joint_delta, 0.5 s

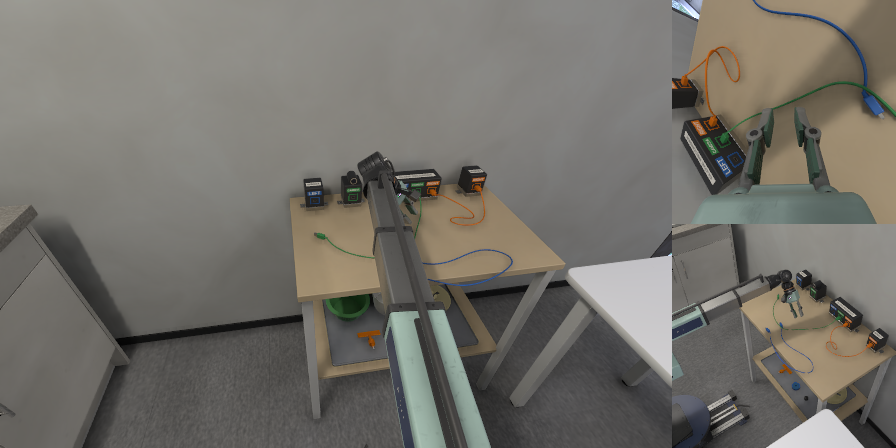R joints 6 97 171 158 -36 -92 -44, 831 -214 103, 1 -59 -81, -58 65 -48, 27. Torso joints 550. Base. Camera 41 156 709, 78 -13 -61, -16 -99 0

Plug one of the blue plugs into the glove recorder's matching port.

R585532470471858402197500 B500500500
